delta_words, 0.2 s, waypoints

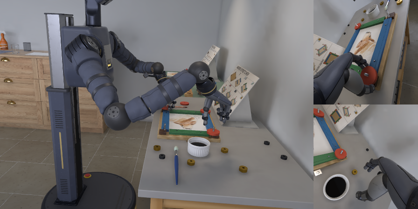R 237 347 907, 1 100 0, 89 -1 45, 68, tips 15 5 124, 24 89 125, 7 88 125, -10 40 66, -21 39 59. L 73 446 1362, 0 100 0, -66 0 75, 54, tips 15 -11 124, 24 -80 125, 7 -80 126, -10 -43 55, -22 -42 51. Base. Camera 501, 1 31 95, 100 -4 0

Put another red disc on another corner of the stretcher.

R right 0 close 1t500500500i500500500m500500500r500500500l500500500 L down 8 tipaway 0 open 6t500503500i500496500m500496500r500501500l500500500
